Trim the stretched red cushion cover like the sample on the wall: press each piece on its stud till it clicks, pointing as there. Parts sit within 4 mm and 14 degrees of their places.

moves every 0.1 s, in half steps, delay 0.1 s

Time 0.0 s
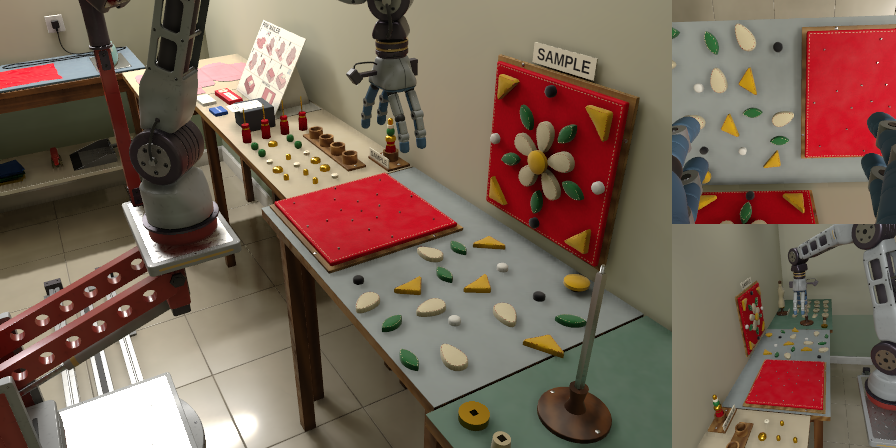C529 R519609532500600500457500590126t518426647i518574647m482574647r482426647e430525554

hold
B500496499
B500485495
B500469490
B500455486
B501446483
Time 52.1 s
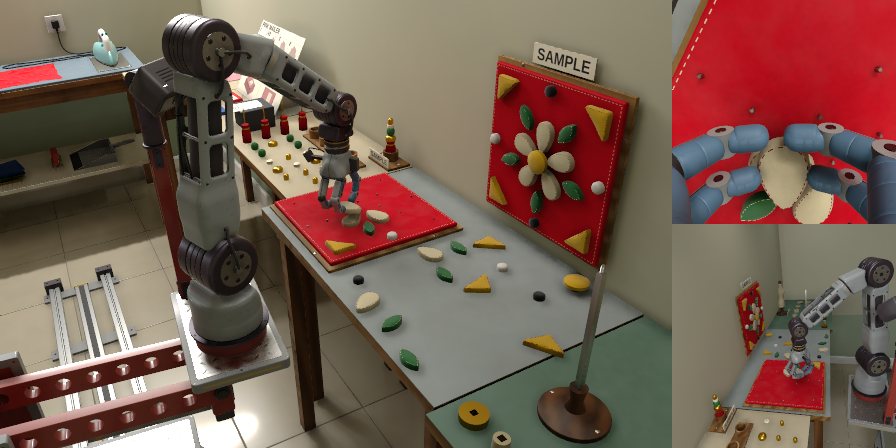C529 R489676583500600499540501592009t518483627i518508626m482525631r482474631e434563524

R478510542502462501500
R491514521502482501500
R496510507
hold
hold
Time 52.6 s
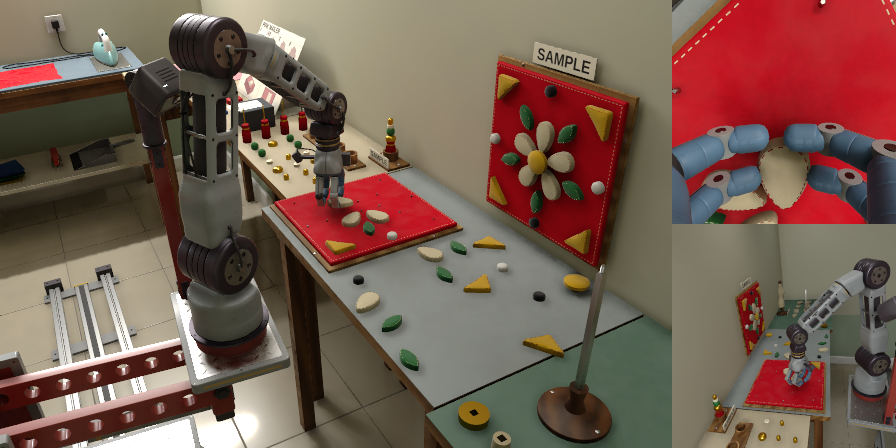C529 R485678591500600500517500599009t518483627i518508626m482525631r482474631e436564529

hold
R500510500
R500520500
R500522500
R500518500
R500524500
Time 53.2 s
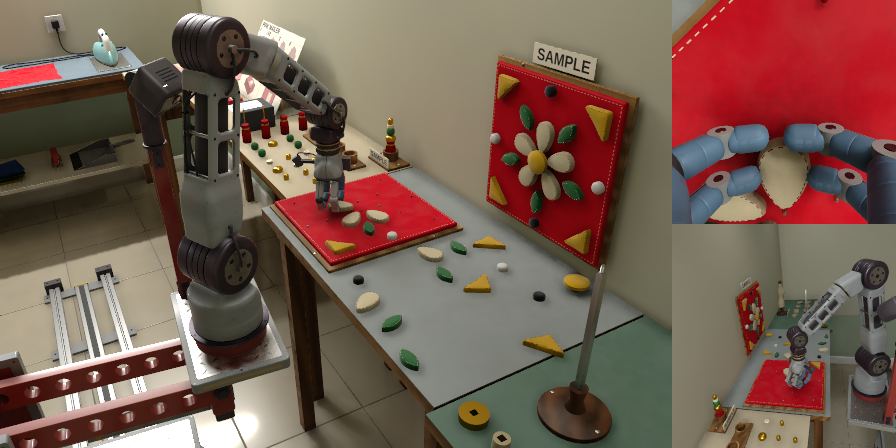C529 R485681591500600500517500599009t518483627i518508626m482525631r482474631e437564530

R500530500
R500528500
R500520500
R498504499
R498490499
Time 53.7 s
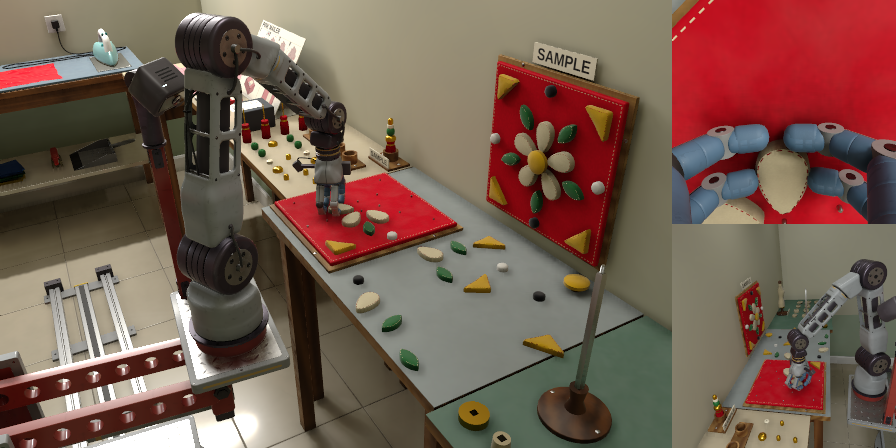C529 R485684591501600500517500598009t518483627i518508626m482524628r482473627e438565531

R500490500
hold
hold
hold
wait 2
R499498502t500499500
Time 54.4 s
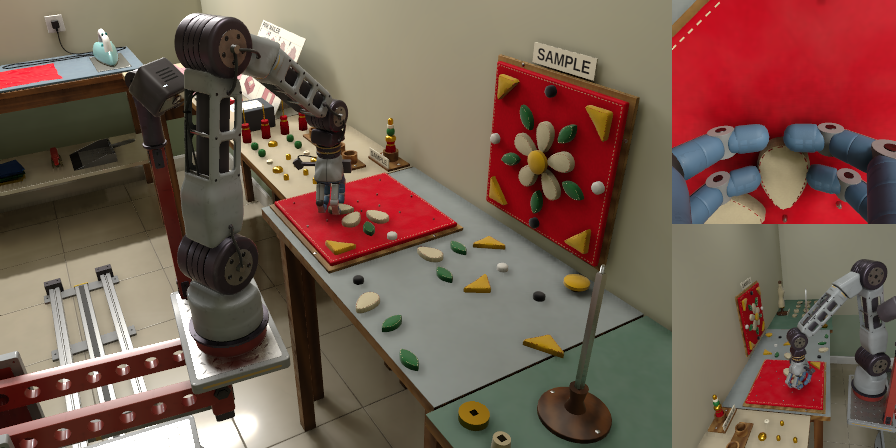C529 R485683590500600500517500599009t518483627i518508626m482524631r482474631e438564531

Rt500497501i500504501m500490495r500511495
R500490500t500493503i500513504m500497498r500504498
R500478497t500490503i500519505m500504499r500498500
R503468487501510498500i500517503m500505499r500497499
R508468468500524500500r500495501
R514478436500542500500i500505500
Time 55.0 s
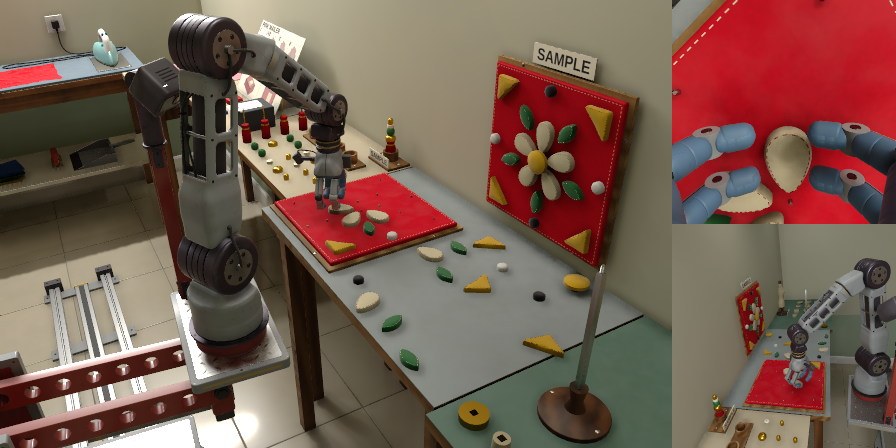C529 R485679589500600501520499598035t518473630i518524630m482526630r482474630e436564528

R521492409500558500500
R527498382498570499500
R530500367498574499500
R531500359498574499500
R531502359497574500500
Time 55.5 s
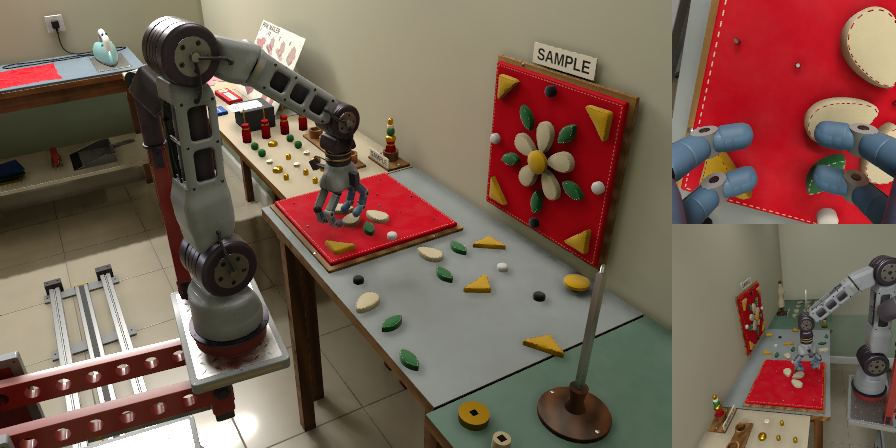C529 R492676560500600501572499569041t518472631i518529630m482529630r482471631e426563517

R532502361497574500500
R532500361497576500500
R531500359497576500500
R531500359497574500500
R534500359497574500500
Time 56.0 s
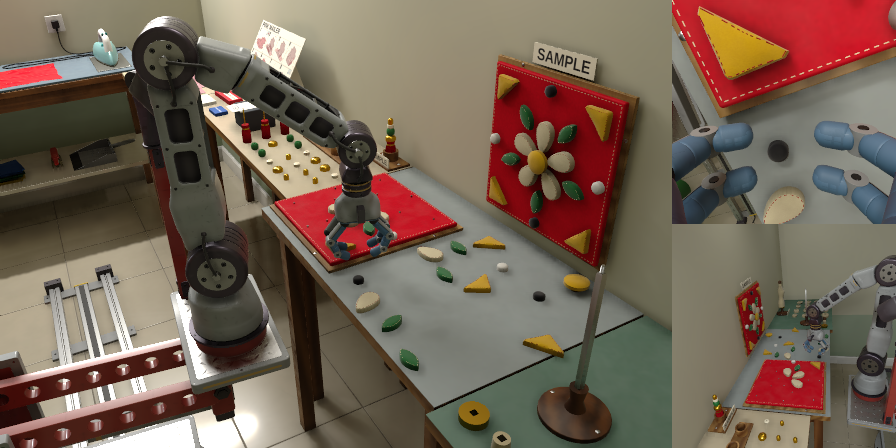C529 R501676523500600501600500506041t518472631i518529630m482529630r482471631e421563516

R534502359497574500500
R531502362496574499500
R530504369496574499500
R524516393497564500500
R520530420497552500500
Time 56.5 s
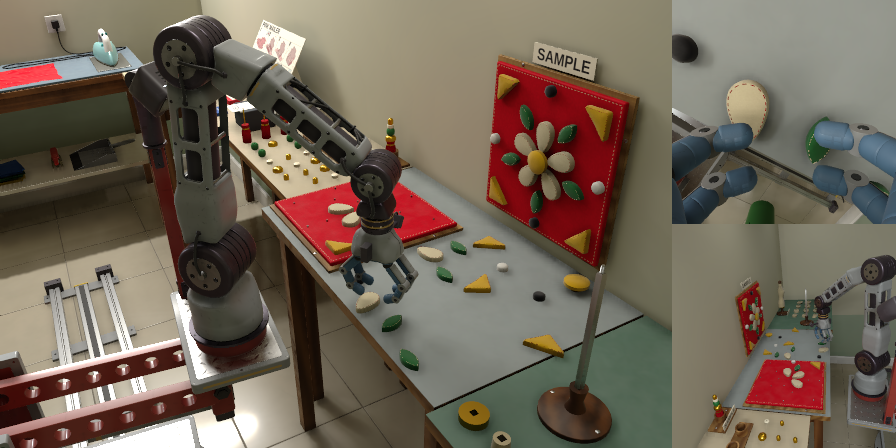C529 R509676487500600501581500442041t518472631i518529630m482529630r482471631e433563515

R513534453497532500500
R507528479497514500500
R502516494498504499500
hold
hold
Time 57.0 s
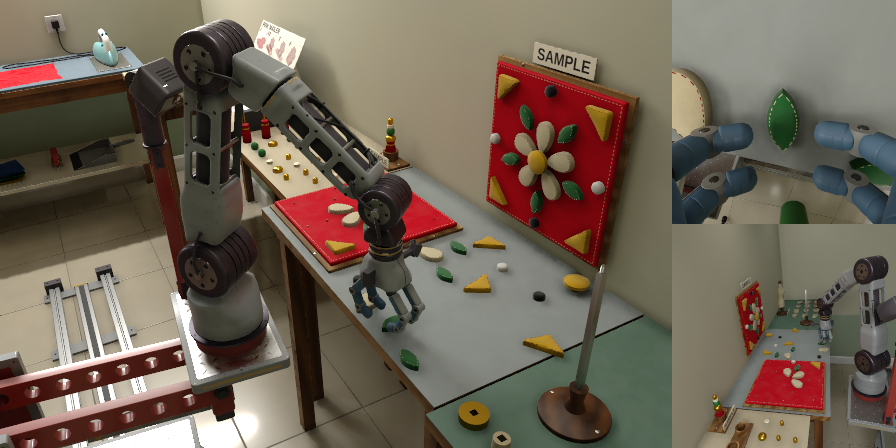C529 R511683478500600500568500426041t518472631i518529630m482529630r482471631e442564510

hold
R500520500t500506500i500497500m500497500r500504500
R500536500t500509500i500493500m500493500r500507500
R499532502t500511500i500490500m500490500r500510500
R499516502t500509500i500489500m500489500r500511500
R500506500i500489500m500489500r500510500
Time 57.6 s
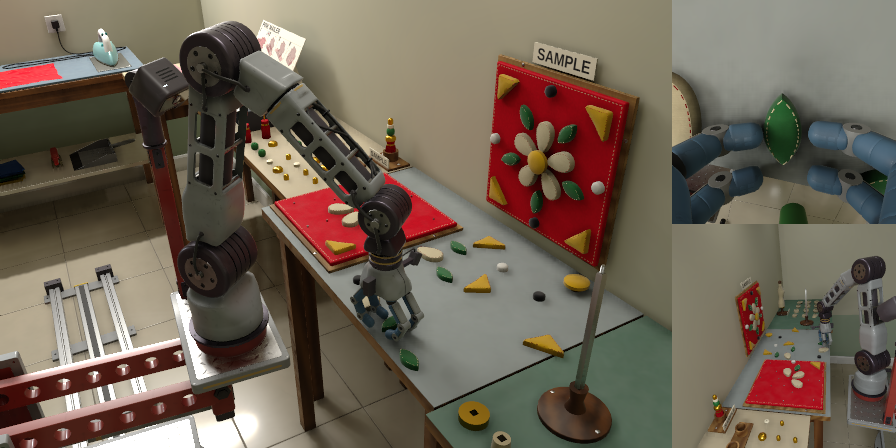C529 R511688478500600500568500427031t518478631i518525630m482525630r482476631e445565508

Rt500493500i500501500m500495500r500505500
Rm500495500r500504500
Rt500500498i500495498m500497498r500503498
Rt500508497i500488496m500492496r500509495
Rt500511496i500484493m500489494r500512493
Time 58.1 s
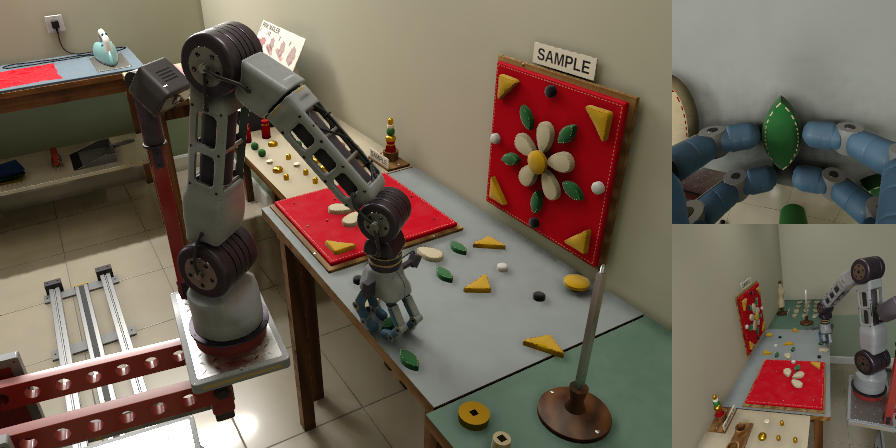C529 R511689478500600500568500427029t518476631i518521631m482514630r482487631e446565508

R500498500
R500486500t500510496i500485494r500507498
R500472500m500495498r500505498
R499454504t500511495
R497446513500502500500
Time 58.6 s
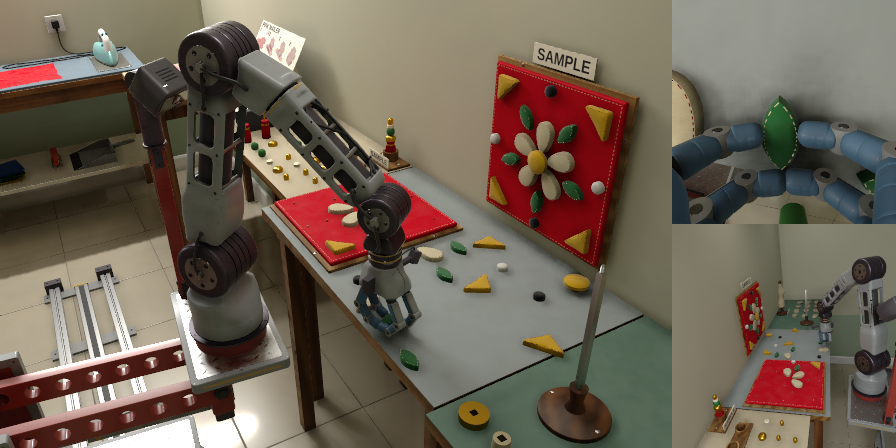C529 R511686478500600500568500427022t518479631i518517631m482507627r482495627e444565509

R489454535500504500500
R479470560499506502500
R470484589499508502500
R463494610500510500500
R459500622503510500500
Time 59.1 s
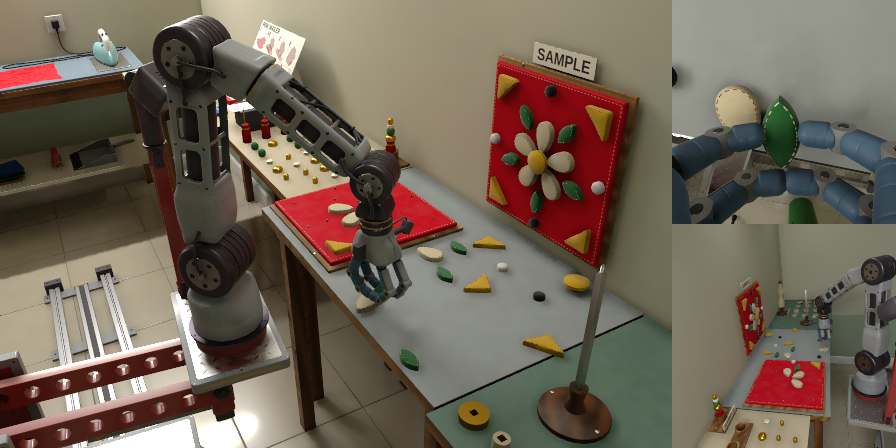C529 R507676491500600499565499424021t518480631i518517631m482507627r482495627e431563516

R458502626503510500500
R457500628502510501500
R457500628502510501500
R458500626503510500500
R458502626503510500500
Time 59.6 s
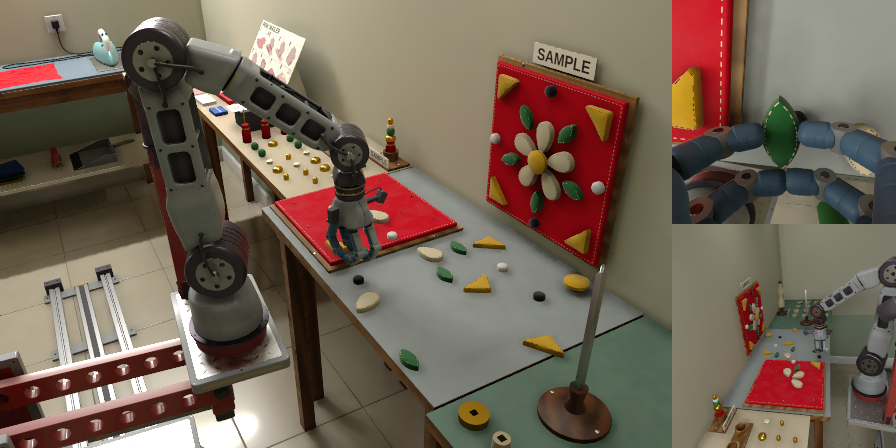C529 R495676525500600499557499418021t518480631i518517631m482507627r482495627e416564516

R458500629503510500500
R458500629502512501500
R459500625502512501500
R461502619503510500500
R468504598504508501500
